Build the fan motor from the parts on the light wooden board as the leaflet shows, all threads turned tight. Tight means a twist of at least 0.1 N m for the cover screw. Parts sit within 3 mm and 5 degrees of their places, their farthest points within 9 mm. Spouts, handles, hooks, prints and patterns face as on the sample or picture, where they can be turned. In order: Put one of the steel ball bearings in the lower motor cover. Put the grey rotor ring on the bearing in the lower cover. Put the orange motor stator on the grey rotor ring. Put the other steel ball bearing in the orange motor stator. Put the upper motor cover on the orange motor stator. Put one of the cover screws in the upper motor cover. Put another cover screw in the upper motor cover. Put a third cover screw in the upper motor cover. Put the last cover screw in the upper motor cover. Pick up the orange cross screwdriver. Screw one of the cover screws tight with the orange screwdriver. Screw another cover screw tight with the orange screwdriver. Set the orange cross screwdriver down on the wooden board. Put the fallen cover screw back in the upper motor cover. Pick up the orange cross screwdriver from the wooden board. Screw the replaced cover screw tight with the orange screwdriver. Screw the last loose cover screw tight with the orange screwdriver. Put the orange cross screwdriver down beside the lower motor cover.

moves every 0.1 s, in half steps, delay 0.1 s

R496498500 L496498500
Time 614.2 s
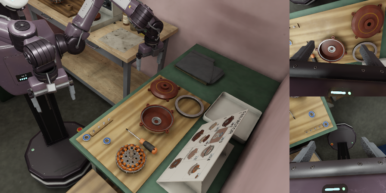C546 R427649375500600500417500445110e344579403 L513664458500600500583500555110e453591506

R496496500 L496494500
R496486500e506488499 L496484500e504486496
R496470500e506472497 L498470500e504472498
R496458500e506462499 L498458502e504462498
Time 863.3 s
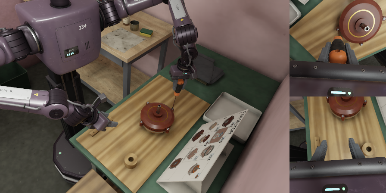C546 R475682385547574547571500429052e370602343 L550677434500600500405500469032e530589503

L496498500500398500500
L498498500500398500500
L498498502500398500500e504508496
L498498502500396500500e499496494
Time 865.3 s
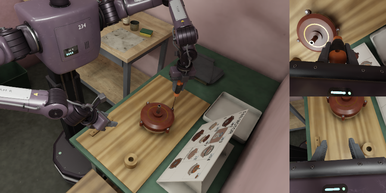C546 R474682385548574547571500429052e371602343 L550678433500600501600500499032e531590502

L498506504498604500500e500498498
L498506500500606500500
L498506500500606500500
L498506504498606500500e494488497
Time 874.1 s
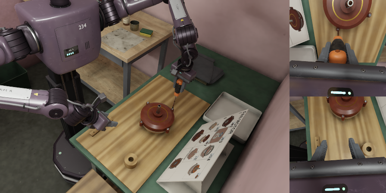C546 R475682385548574547571500429052e370602343 L550677434500600500416500554032e531589504

L496498500500396500500
L496498500500396500500
L494498503500398500500
L496498502500398500500
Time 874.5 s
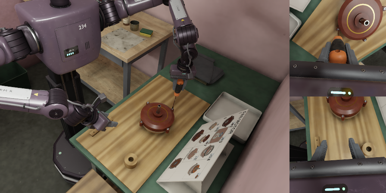C546 R475682385548574547571500429052e370602343 L550677434500600500402500478032e532592505

L496498502500396500500e501500490
L496498500500396500500e496488486
L496498498500396500500
L496498500500396500500
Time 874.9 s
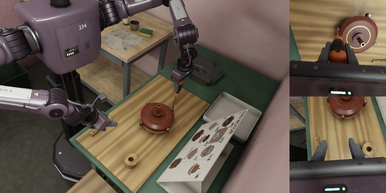C546 R475682385547574547571500429052e370602343 L550677434500600500439500421032e531592504

L498498498502396500500e501498490
L498498498502398500500e498488486
L498498500500404500500
L496508500500440500500
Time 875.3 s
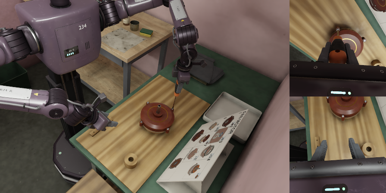C546 R475682385548574547571500429052e370602343 L550677434500600500514500401032e532592503

L496516502500488500500
L498510500500542500500e499494492
L498508502500584500500e497488492
L498508502500602500500e497490494
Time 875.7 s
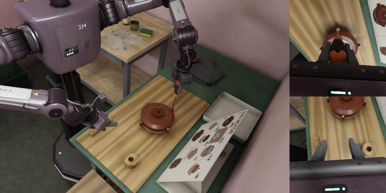C546 R474682385548574547571500429052e370602343 L549679434500600500526500403032e532592503

L498508502500604500500e496488496
L500508504498606500500e498496498
L498508504498606500500
L500508504498606500500
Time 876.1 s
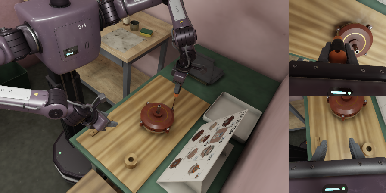C546 R474682385548574547571500429052e371602343 L550679434500600501443501418032e531589503

L502508504498606502500
L498508500500606500500
L500508500500606500500
L500508502498606500500
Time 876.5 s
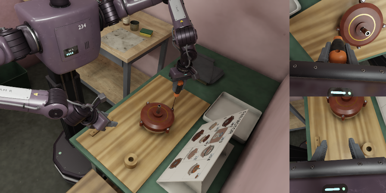C546 R474682385548574547571500429052e371602343 L550679434501600501401501484032e530587502

L498508502498606500500
L498508502498606500500e501502494
L500508500500606502500e503506494
L500508500500606502500e499498492
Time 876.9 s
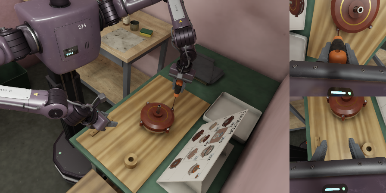C546 R474682385548574547571500429052e371602343 L550679434501600500419500559032e530586501

L498508502498598500500e497492490
L498508502498562500500
hold
hold
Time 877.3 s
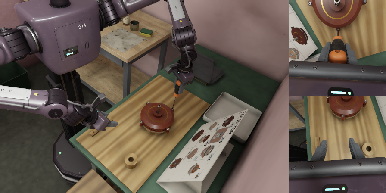C546 R474682385548574547571500429052e371602343 L550679434500600500463500593032e529584501

L496508500500502500500
hold
hold
L498498502
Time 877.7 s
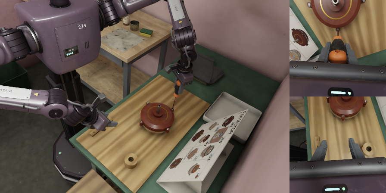C546 R474682385548574547571500429052e371602343 L550679433501600501464499593032e529584500

L500490504498494502500
L498488504498458500500
L498492502500418500500
L494498503500400500500
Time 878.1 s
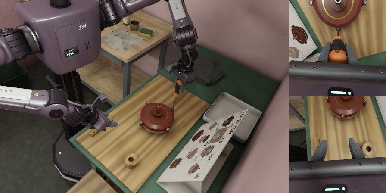C546 R475682385547574547571500429052e370602343 L551677434500600500444500583032e529586502

L496500504500396500500
L498498504500396500500e504510500
L494498501500398498500
L492498503500398498500
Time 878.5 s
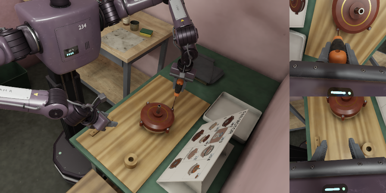C546 R475682385548574547571500429052e370602343 L550677434500600500402500518032e530589503

L496498502500396500500
L496498500500396500500
L496498500500396500500e503508494
L496498500500398500500
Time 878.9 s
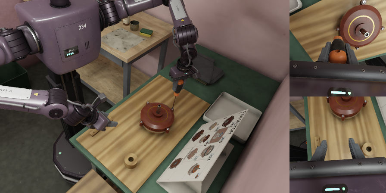C546 R475682385548574547571500429052e370602343 L550677434500600500419500442032e532592504

L496498500500398500500e501498492
L498498500500396500500e499492490
L498498500500396500500
L496498500500396500500
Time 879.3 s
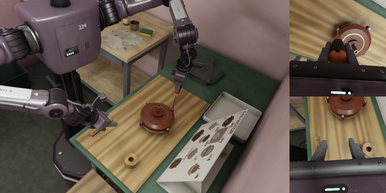C546 R475682385548574547571500429052e370602343 L550677434500600500474500403032e532592504

L498500500500404500500e499494490
L498508500500440500500
L498514500500486500500
L498512502500538500500
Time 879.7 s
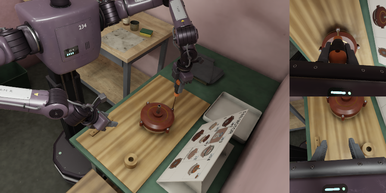C546 R475682385548574547571500429052e370602343 L550679434500600500539500408032e532592503

L496508502500578498500e497488490
L498508502500594500500e497490492
L498508502500598500500
L498508502500600500500
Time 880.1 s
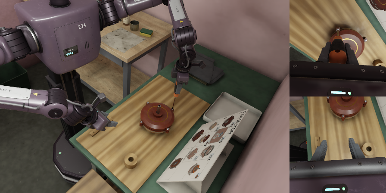C546 R474682385548574547571500429052e371602343 L549679434500600501484501401032e531590503

L499508506498592500500
L502508504498558502500
hold
hold
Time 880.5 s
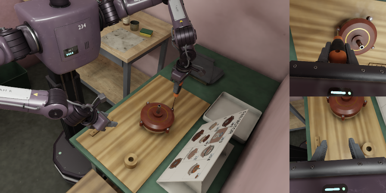C546 R474682385548574547571500429052e371602343 L550679434500600500436500423032e531589502

hold
L496508504498516498500
L496508504498538498500
L498506502500554500500
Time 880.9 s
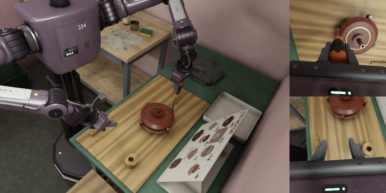C546 R474682385548574547571500429052e371602343 L550679434500600500430500429032e530589503

L502508502500558502500
L502508502500560502500
L500508500500560500500
L496508504498560498500
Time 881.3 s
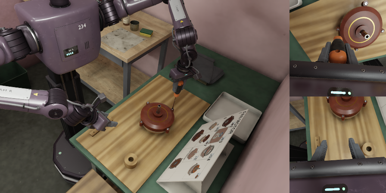C546 R474682385548574547571500429052e371602343 L550679434500600501406500465032e530587502

L500508504498560500500
L498506502500560500500
L500506500500560500500
L500508500500560500500
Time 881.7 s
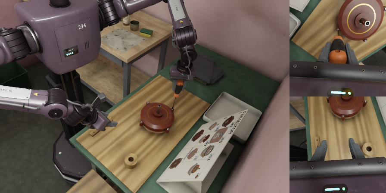C546 R474682385548574547571500429052e371602343 L550679434500600500400500503032e530586502

L500508504498560500500
L500506504498560500500
L500506500500562500500
L500508500500554500500
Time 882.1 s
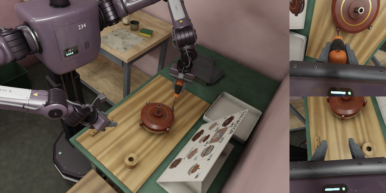C546 R474682385548574547571500429052e371602343 L550679434500600500410500545032e529585502

L496508500500538498500
L496508500500526498500
L500498502500500500500
L500498502
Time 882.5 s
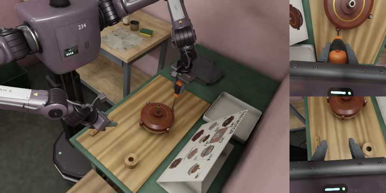C546 R474682385548574547571500429052e371602343 L550679434501600501426500568032e529584500

hold
hold
hold
hold
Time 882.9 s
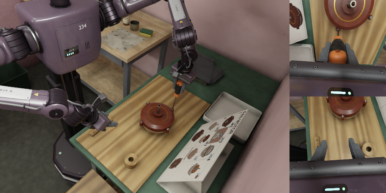C546 R475682385548574547571500429052e370602343 L551679434500600501424499565032e529584501

L498492500
L496486504498500498500e502504504
Le503506506
hold
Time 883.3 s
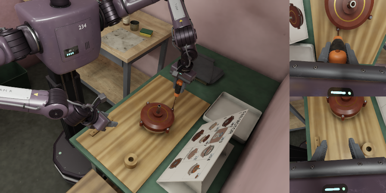C546 R475682385548574547571500429052e370602343 L550677434501600500424501565032e529585503

hold
hold
L498488500
L498480500500492500500
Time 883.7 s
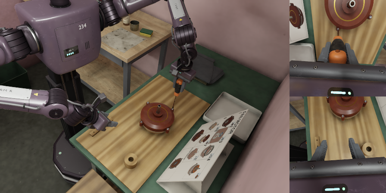C546 R475682385548574547571500429052e370602343 L550676434501600500424501565032e529584503

L495482505500454500500
L491490511500412500500
L488494516500394500500
L484496522498392500500e504514516
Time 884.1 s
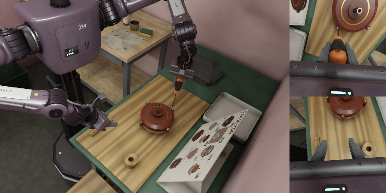C546 R475682385548574547571500429052e370602343 L549674436501600500401501515032e529587506

L479498525498392500500
L474496523500392500500
L473496523500392502500
L469496524500390502500e499512522
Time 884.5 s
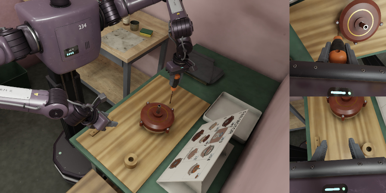C546 R475682385548574547571500429052e370602343 L544673441500600500422500437032e530591512

L460498523500390500500e498510518
L456498519500392500500e496500517
L453498515500390500500e495492511
L451496512500390500500e497498506
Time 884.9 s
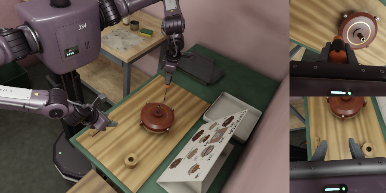C546 R475682385548574547571500429052e371602343 L535673445501600500496500400032e528591517

L452498506500390500500e500502504
L456500501500392502500e499494494
L457500497500392502500e499484488
L457500493500390500500e502490486
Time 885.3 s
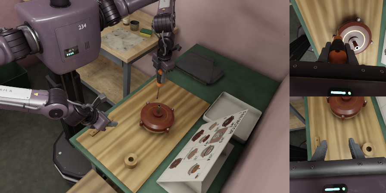C546 R475682385547574547571500429052e371602343 L526673445500600500571500430032e528590517

L463500492500390500500e504496483
L467500492500390500500e506498483
L475502491500390502500e506498483
L479502492498390500500e502496484
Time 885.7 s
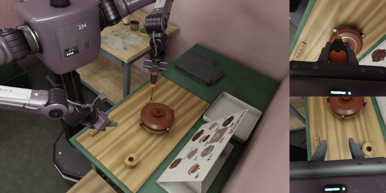C546 R475682385548574547571500429052e371602343 L519674443500600500600500506032e529590514

L485502496498392500500e497486488
L491500495500400500500e499486490
L494498499500436500500e501498492
hold
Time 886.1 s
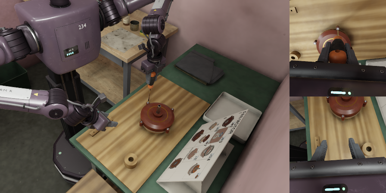C546 R475682385548574547571500429052e371602343 L517675441500600500573500568032e529588512

hold
L500498502500500500500
L500502502
L498512502
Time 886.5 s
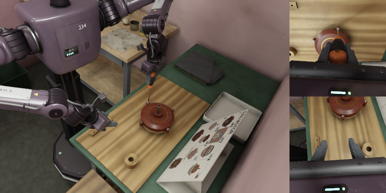C546 R475682385548574547571500429052e370602343 L517675442500600500572500569032e529588512

L498522502
L498518502
L500510502500506500500
L498508502500538500500
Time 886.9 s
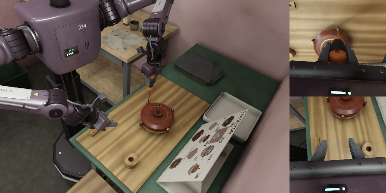C546 R474682385548574547571500429052e371602343 L517678442500600500574500568032e529590512

L498506500500574500500
L498506502500590500500
L498506504498592500500
L498506504498592500500
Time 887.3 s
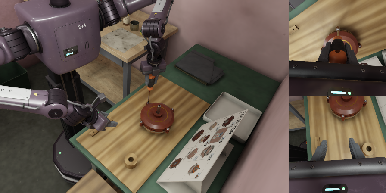C546 R474682385548574547571500429052e371602343 L517678442500600500599500513032e529590512

L498506502500592500500
L496506502500592498500
L496506502500592498500
L498506502500592500500
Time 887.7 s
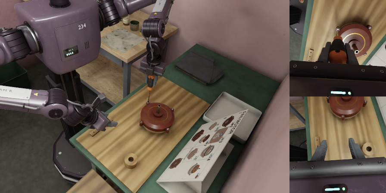C546 R474682385548574547571500429052e371602343 L516678442500600500584500446032e529590512

L501506506498592500500
L500506504498594500500
L499506506498594498500
L498506504498592498500
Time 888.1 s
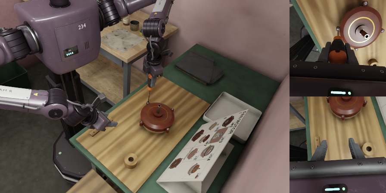C546 R474682385548574547571500429052e371602343 L516678442499600500529500404032e529590512

L498506502500592498500
L498506502500592498500
L500506502500592500500
L502506504498592500500
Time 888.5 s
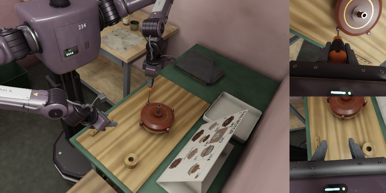C546 R474682385548574547571500429052e371602343 L516678442500600501461501408032e529590512

L502506504498592500500
L502504504498592500500
L498506504498592498500
L500506504498592498500
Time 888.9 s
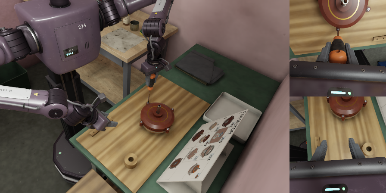C546 R474682385548574547571500429052e371602343 L517678443500600500411500455032e529590513

L502506500500592500500
L502506500500592500500
L498506502498592498500
L498506502498592498500
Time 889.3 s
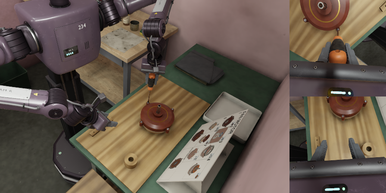C546 R474682385548574547571500429052e371602343 L517678443500600500403500523032e529590513

L502506502498592500500
L500506500500592500500
L500506500500592500500
L500506498500594500500
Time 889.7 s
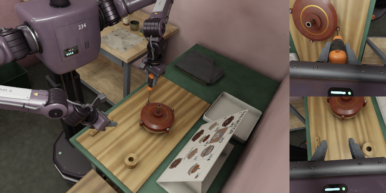C546 R474682385548574547571500429052e371602343 L517678442500600500440500580032e529590512

L500506502498594500500
L500506502498592500500
L500506502498588500500
L496506500500560498500
